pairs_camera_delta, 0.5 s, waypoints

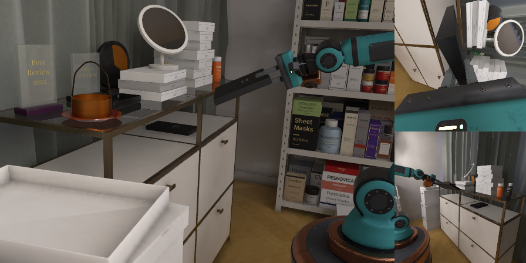R 211 -172 1284, -84 25 48, -39 -89 -22, 21. Camera 416, 4 -97 -25

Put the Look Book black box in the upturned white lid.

position x=-78 y=+11 z=-198 rotation rx=+0.9 ry=-30.0 rz=-6.0 grip=-21
